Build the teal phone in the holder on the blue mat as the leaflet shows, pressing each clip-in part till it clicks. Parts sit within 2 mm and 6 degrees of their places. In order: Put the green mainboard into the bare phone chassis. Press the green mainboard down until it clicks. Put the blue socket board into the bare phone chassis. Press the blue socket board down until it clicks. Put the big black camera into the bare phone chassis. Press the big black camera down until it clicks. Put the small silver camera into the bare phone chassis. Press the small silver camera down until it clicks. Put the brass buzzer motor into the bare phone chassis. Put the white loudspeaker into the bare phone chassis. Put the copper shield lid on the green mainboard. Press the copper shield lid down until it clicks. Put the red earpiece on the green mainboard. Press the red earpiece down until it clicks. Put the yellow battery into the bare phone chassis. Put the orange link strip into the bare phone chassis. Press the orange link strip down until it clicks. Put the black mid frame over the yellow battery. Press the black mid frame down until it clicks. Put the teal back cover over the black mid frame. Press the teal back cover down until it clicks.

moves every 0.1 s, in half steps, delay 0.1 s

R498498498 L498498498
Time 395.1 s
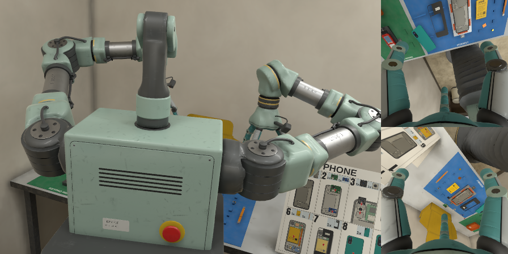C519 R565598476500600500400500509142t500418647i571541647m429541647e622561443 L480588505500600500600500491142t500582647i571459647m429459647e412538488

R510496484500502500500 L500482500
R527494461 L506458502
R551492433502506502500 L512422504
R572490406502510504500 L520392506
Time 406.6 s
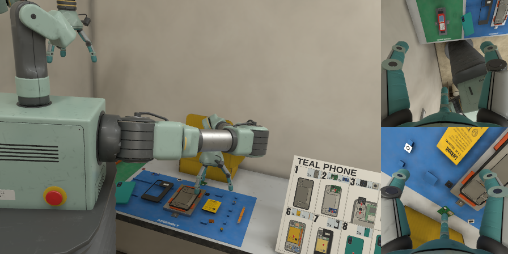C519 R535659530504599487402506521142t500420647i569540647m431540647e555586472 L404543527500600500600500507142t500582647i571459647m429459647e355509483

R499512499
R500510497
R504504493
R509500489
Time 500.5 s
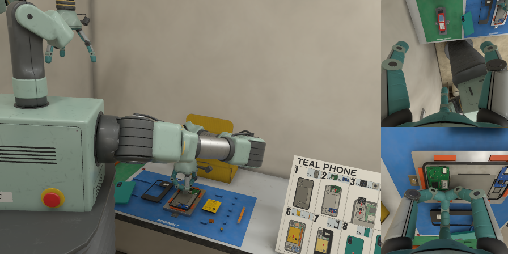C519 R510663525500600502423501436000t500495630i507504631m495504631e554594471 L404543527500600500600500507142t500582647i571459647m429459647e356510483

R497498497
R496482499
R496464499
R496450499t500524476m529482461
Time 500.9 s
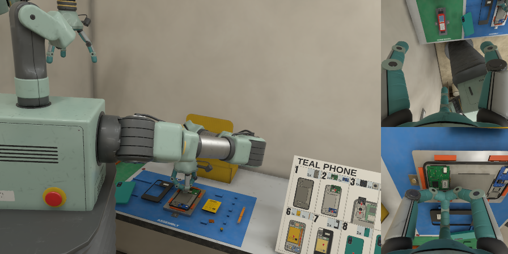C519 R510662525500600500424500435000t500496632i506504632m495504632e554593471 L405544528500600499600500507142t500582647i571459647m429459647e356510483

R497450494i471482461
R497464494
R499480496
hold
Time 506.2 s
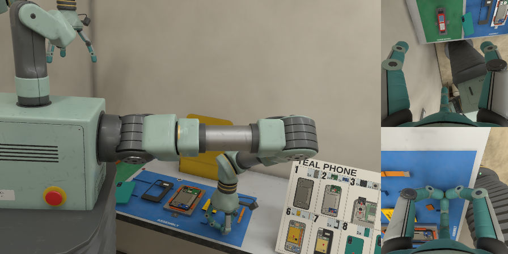C519 R542665471500600500423500436005t500490632i509505632m491505632e568564422 L404543527500600500600500507142t500582647i571459647m429459647e355510483

Ri496498498m504498498
hold
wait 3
R499496499
R499492499
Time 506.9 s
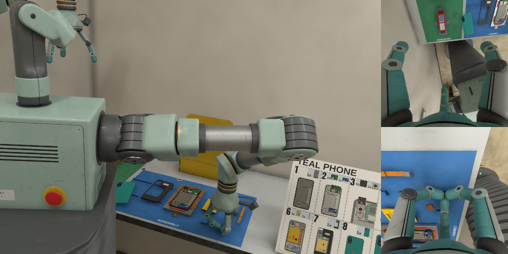C519 R542665472500600500423500436005t500490632i509505633m491505632e568564422 L404543527500600500600500507142t500582647i571459647m429459647e355510483

R497482497
R497474497
R493468501
R484466510
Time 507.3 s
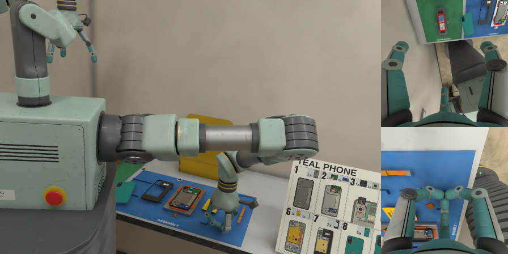C519 R542662471500600500423500436004t500490633i509505633m491505633e568562420 L404543527500600500600500507142t500582647i571459647m429459647e355510483

R472470517
R462476527
R453484532
R446490539
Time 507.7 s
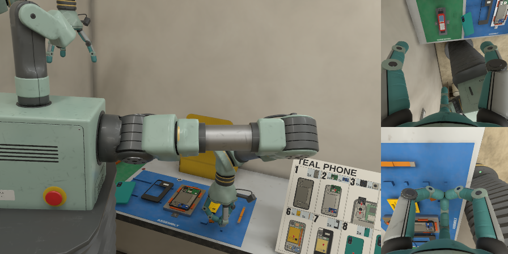C519 R538659474500600500423500436004t500490633i509505633m491505633e568564423 L404543527500600500600500507142t500582647i571459647m429459647e355510483

R439494543
R433496546
R426496550
R422496555
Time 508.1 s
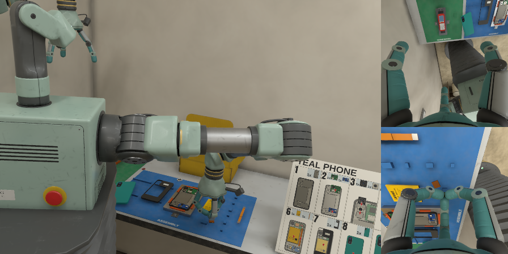C519 R529658481500600500423500436004t500490633i509505633m491505633e569571433 L404543527500600500600500507142t500582647i571459647m429459647e355510483

R418496559
R418496559
R420498556
R428498552
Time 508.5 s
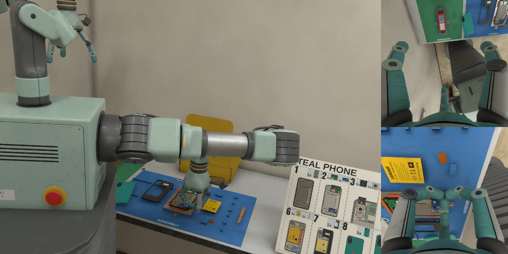C519 R517658491500600500423500436004t500490633i509505633m491505633e566581447 L404543527500600500600500507142t500582647i571459647m429459647e355509483

R435500545
R445500538
R457504528
R470508518
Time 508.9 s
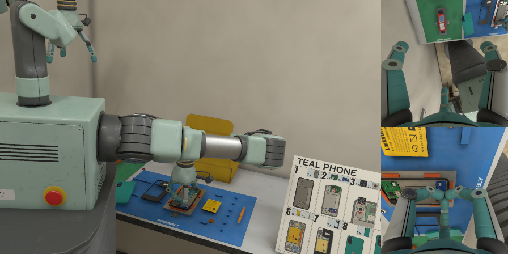C519 R507659498500600500423500436004t500490633i509505633m491505633e562588457 L404543527500600500600500507142t500582647i571459647m429459647e355509483

R482512510
hold
R494506500
R499502499
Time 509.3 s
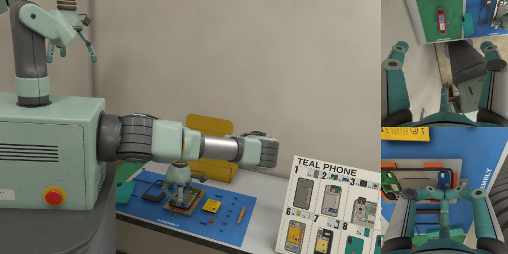C519 R504661500500600500423500436004t500490633i509505633m491505633e560590460 L404543527500600500600500507142t500582647i571459647m429459647e355509483

hold
Rm503497497
hold
hold
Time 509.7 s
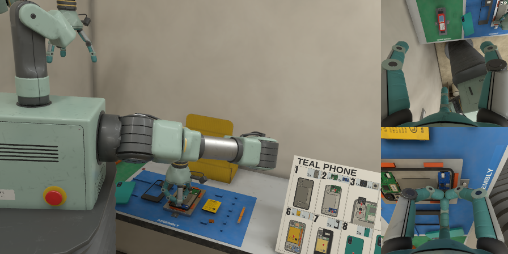C519 R504661500500600500423500436004t500490633i509505633m491505633e560590460 L404543527500600500600500507142t500582647i571459647m429459647e355509483

R499500499
R499502499
R499506499
R499506499
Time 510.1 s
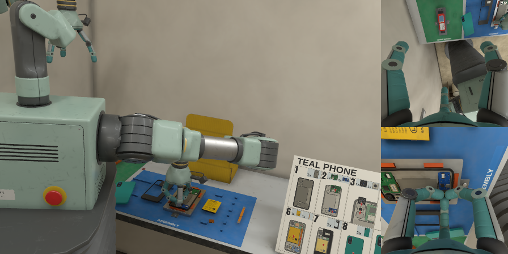C519 R504661500500600500423500436004t500490633i509505633m491505632e560591460 L404543527500600500600500507142t500582647i571459647m429459647e355509483

R499506499
R499504499
hold
hold
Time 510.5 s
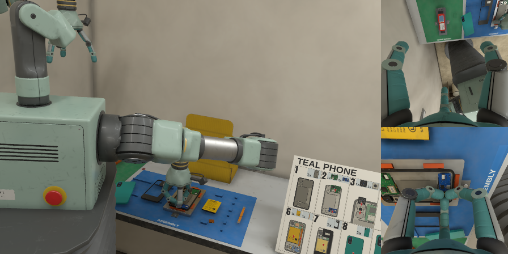C519 R504663500500600500423500436004t500490633i509505633m491505632e560591460 L404543527500600500600500507142t500582647i571459647m429459647e355509483

hold
Ri497498498m502498498
Rt500501499i499499499m501499499
Rt500499500i501500500m499500500
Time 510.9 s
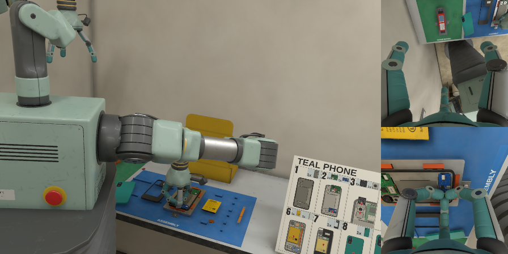C519 R504663500500600500423500436004t500490633i509505633m491505632e560591460 L404543527500600500600500507142t500582647i571459647m429459647e355509483

Rt500497500i502501500m498501500
Rt500496500i503502500m497502500
Ri503502500m497502500
Rt500498500
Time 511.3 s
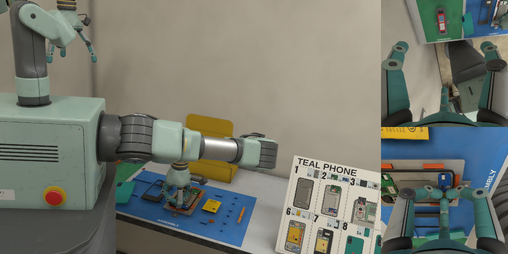C519 R504663500500600500423500436010t500486633i511506633m489506632e560591460 L404543527500600500600500507142t500582647i571459647m429459647e355509483

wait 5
R500494497
R500488497
R499482499
R499478499
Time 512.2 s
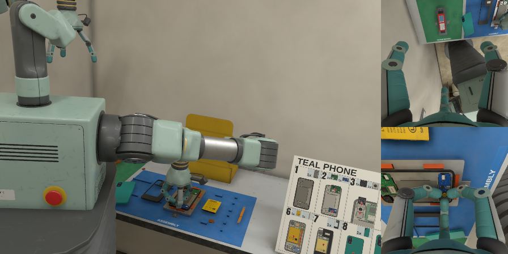C519 R504662500500600500423500436012t500486633i512507633m488507632e560591460 L404543527500600500600500507142t500582647i571459647m429459647e355509483

R497476497
R497478497
R499480499
R499486499
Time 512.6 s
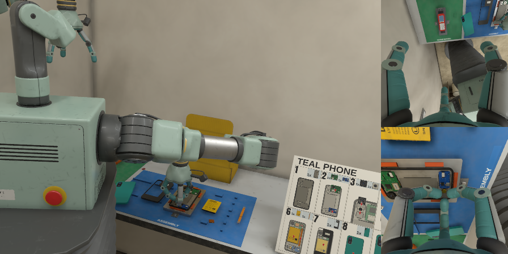C519 R504659500500600500423500436012t500486633i512507633m488507632e561589460 L404543527500600500600500507142t500582647i571459647m429459647e355509483

R499490499
hold
hold
hold
R498492513500504500500t500496500i504502500m496502500
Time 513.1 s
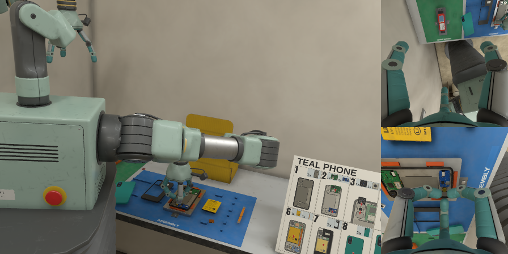C519 R504658500500600500423500436012t500486633i512507633m488507632e561589460 L404543527500600500600500507142t500582647i571459647m429459647e355509483

R500488531500508500500t500495500i504503500m496503500
R498488558500518500500
R499492579500530500500i502501500
R499494605500544500500e464512566
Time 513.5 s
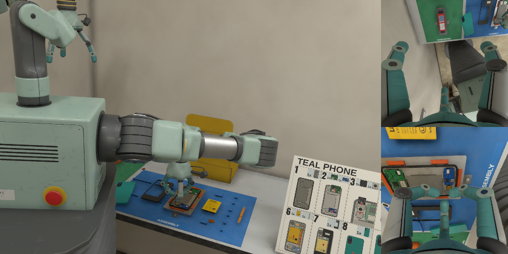C519 R504657506500600500420500440021t500481633i516509633m484509632e559590464 L404543527500600500600500507142t500582647i571459647m429459647e355509483

R501496623500558500500e456516575
R502496639500568500500
R502496644501574499500
R502496639501570499500
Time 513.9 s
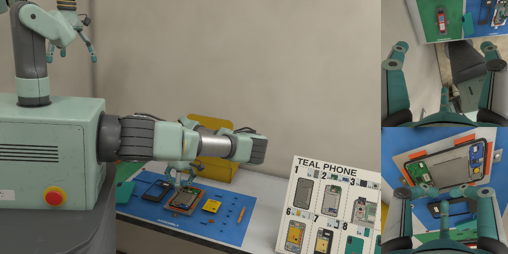C519 R505657528500600500404499472022t500481633i516509633m484510632e551593475 L404543527500600500600500507142t500582647i571459647m429459647e355509483

R501498626501562499500
R501504606501548499500
R499510588501536499500
R500520559501524499500
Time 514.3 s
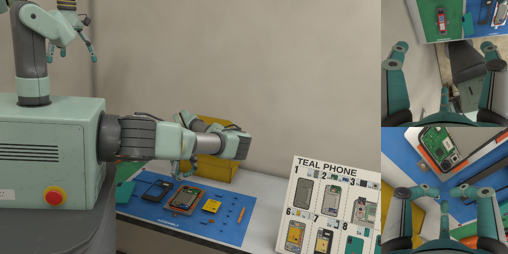C519 R505657545500600499400500499022t500481633i516509633m484510632e542595486 L404543527500600500600500507142t500582647i571459647m429459647e355509483

R500526534
R498524513
hold
R499506499
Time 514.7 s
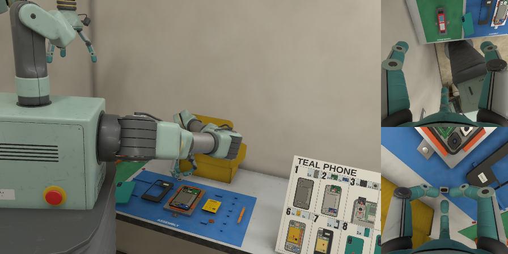C519 R505661551500600500400500507022t500481633i516509633m484510632e539597489 L404543527500600500600500507142t500582647i571459647m429459647e355509483

hold
hold
hold
R497502497
R499508496
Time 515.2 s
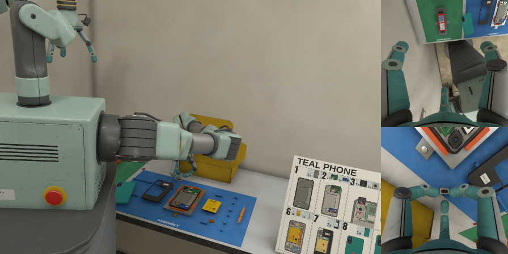C519 R505662551500600500400500507022t500481633i516509633m484510632e539598489 L404543527500600500600500507142t500582647i571459647m429459647e355509483

R499514496
R500516497501498501500
R499516499
R499516499
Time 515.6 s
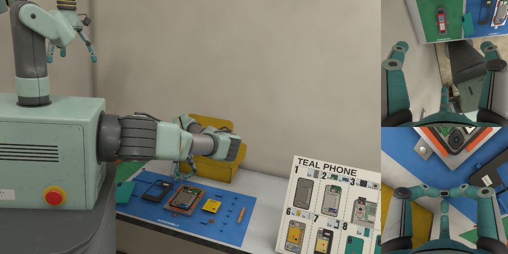C519 R505665551500600500400500506022t500481633i516509633m484510632e538599488 L404543527500600500600500507142t500582647i571459647m429459647e355509483

R499512499500500500500
R499508499
hold
hold
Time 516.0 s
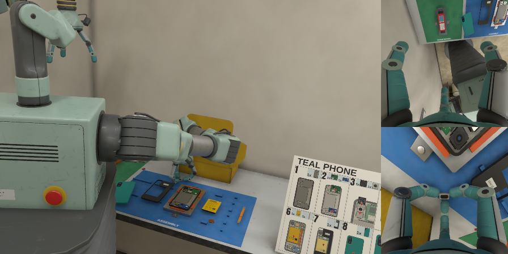C519 R505667551500600500400500506022t500481633i516509633m484510632e538600488 L404543527500600500600500507142t500582647i571459647m429459647e355509483

R499498496
hold
hold
hold
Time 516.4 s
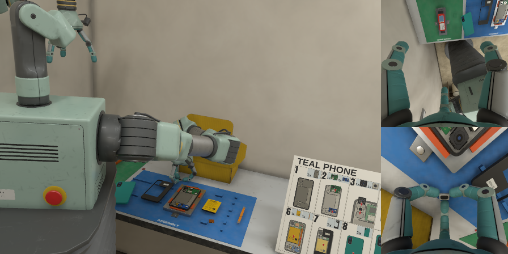C519 R505667551500600500400500506022t500481633i516509632m484510632e538600488 L404543527500600500600500507142t500582647i571459647m429459647e355509483

Rt500505500i496498500m503498500
Rm504497500
Rt500505500i496498500
Rt500499500i499500500m500499500
R499498499t500501498i497498497m503498497
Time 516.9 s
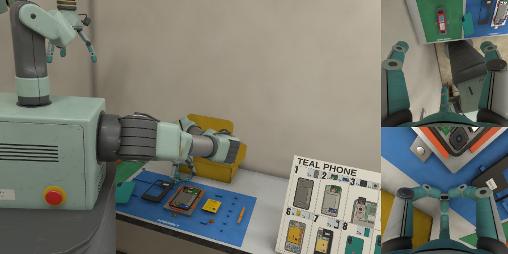C519 R505667551500600500400500506016t500485633i514508633m486508633e538600488 L404543527500600500600500507142t500582647i571459647m429459647e355509483

Rt500502498i496498497m504498497
Rt500503498m505498497
Rm504498498
hold
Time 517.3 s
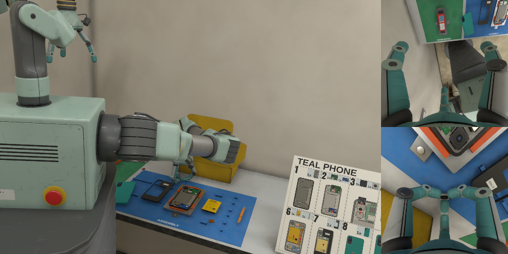C519 R505667551500600500400500506015t500484632i513507632m486508632e538600488 L404543527500600500600500507142t500582647i571459647m429459647e355509483

Rt500503499
hold
hold
R499498499
R499492499
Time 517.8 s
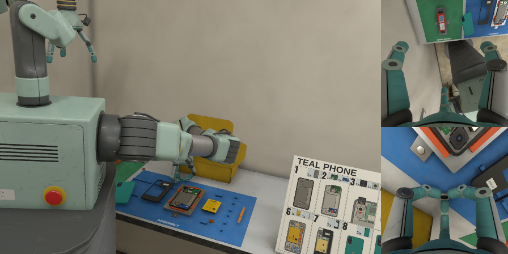C519 R505667551500600500400500506015t500484632i513508632m486508632e538600488 L404543527500600500600500507142t500582647i571459647m429459647e355509483

R499486499
R497476497
R499466496
R497460486500496500500
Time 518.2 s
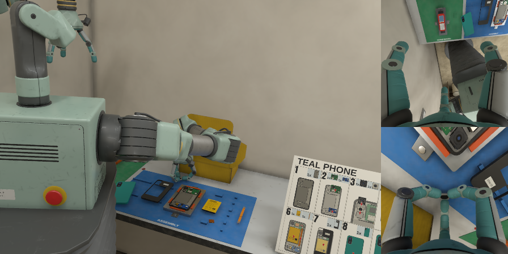C519 R505664551500600500400500506015t500484632i513508632m486508632e538599488 L404543527500600500600500507142t500582647i571459647m429459647e355509483

R497460477500492500500
R496464462500486500500
R495472449500480500500
R493482433500474500500
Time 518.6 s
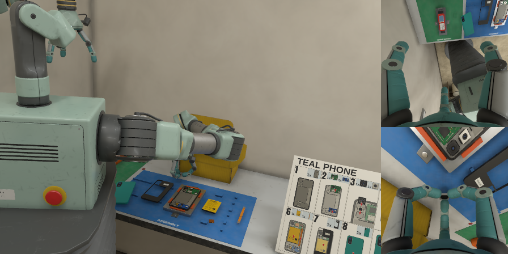C519 R505659546500600500400500500015t500484632i513508632m486508632e542596486 L404543527500600500600500507142t500582647i571459647m429459647e355509483

R492488424500468500500
R491494414500462500500
R491494408500456500500
R489496398500450500500
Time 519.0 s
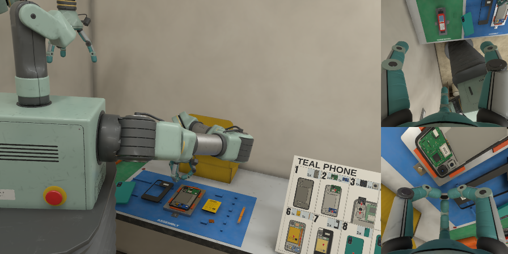C519 R504658532500600501402500478015t500484632i513508632m486508632e548595479 L404543527500600500600500507142t500582647i571459647m429459647e355509483

R489496392499446499500
R489498390499446499500t500503498i497498499m503496498
R491498391497448500500
R491498397499454501500
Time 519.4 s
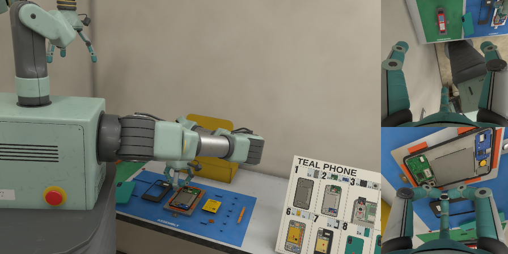C519 R503658518501600500411501454015t500485632i513508632m486507632e554592471 L404543527500600500600500507142t500582647i571459647m429459647e355509483

R491498408499462501500
R492500421500470500500
R493502433500478500500
R495508452500486500500
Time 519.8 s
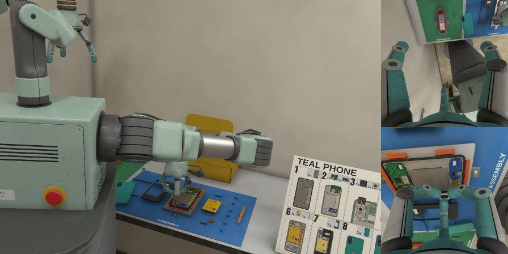C519 R502659505500600500421500439015t500485632i513508633m486507632e558591464 L404543527500600500600500507142t500582647i571459647m429459647e355509483

R496510467i497497498m504499498
R497512483
R499508493500498500500
hold
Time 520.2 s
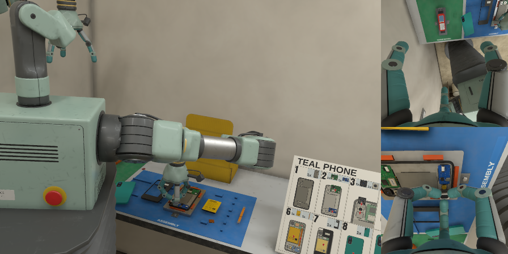C519 R501661501500600500423500436015t500485632i513508633m486507632e559591462 L404543527500600500600500507142t500582647i571459647m429459647e355509483

hold
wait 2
R497498497500504500500
R497500497500506500500
R496502499500508500500
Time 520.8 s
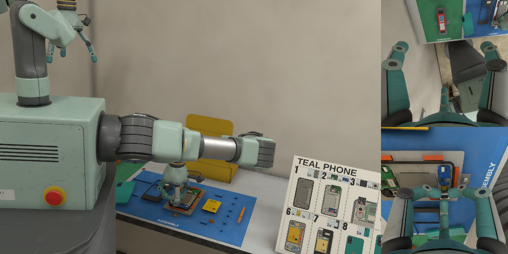C519 R501661501500600500423500436015t500485632i513508633m486507632e559591462 L404543527500600500600500507142t500582647i571459647m429459647e355509483

R497504500500508500500
R497506500
R499506499
hold
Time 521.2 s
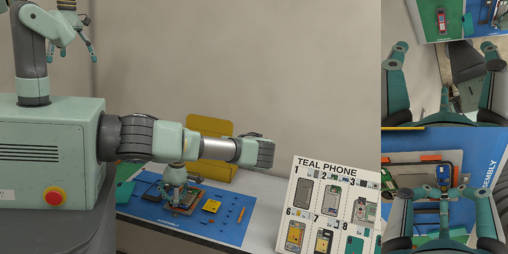C519 R501662501500600500420500439015t500485632i513508633m486507632e559592462 L404543527500600500600500507142t500582647i571459647m429459647e355509483

hold
R499500499
hold
Ri496497497m504500499
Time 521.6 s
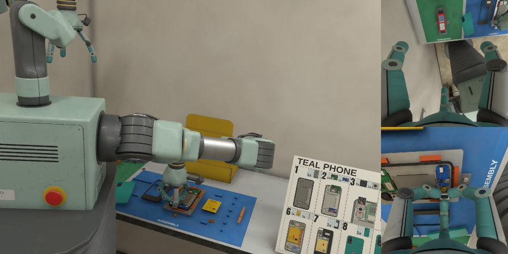C519 R501663501500600500420500440015t500485632i514507633m486507632e559592462 L404543527500600500600500507142t500582647i571459647m429459647e355509483

hold
hold
R499500499501496499500
R500500497501490499500
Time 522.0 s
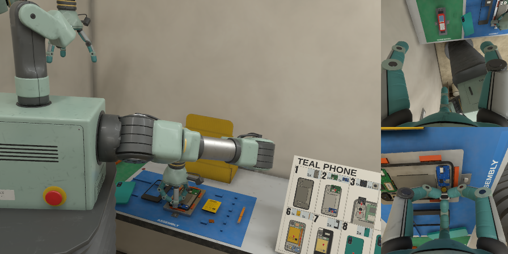C519 R501663501500600500420500440015t500485632i514507633m486508632e559592462 L404543527500600500600500507142t500582647i571459647m429459647e355509483

hold
R500498497500492500500
hold
hold
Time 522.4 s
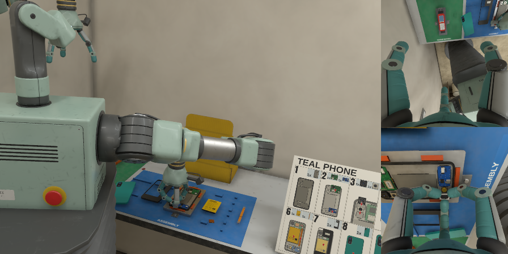C519 R501663501500600500423500436015t500484632i514507633m486508632e559592462 L404543527500600500600500507142t500582647i571459647m429459647e355509483

hold
hold
Rt500501499i498499498m502499499
Rt500499500i499500500m501500500
Rt500498500i501501500m499501500
